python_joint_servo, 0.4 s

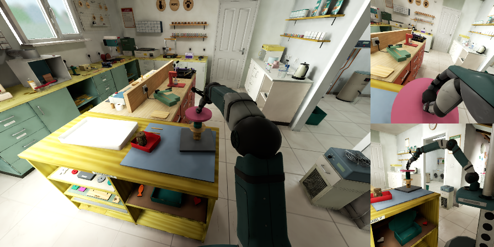R joints -4 28 73 34 40, 759 84 1125, 21 41 -89, 89 -45 1, 30, tips 9 21 124, 19 66 125, 4 67 124. Torso joints 569. Base. Head 0 36. Camera 28 173 1537, 81 0 -59, -1 -100 0
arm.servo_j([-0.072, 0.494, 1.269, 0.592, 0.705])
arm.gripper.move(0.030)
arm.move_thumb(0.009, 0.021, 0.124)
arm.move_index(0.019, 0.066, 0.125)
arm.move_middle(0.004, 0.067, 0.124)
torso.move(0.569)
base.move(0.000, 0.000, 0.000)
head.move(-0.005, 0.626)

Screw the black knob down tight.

arm.servo_j([-0.069, 0.484, 1.288, 0.577, 0.724])
arm.gripper.move(0.017)
arm.move_thumb(0.011, 0.026, 0.123)
arm.move_index(0.019, 0.063, 0.124)
arm.move_middle(0.004, 0.066, 0.124)
base.move(0.000, 0.000, 0.001)
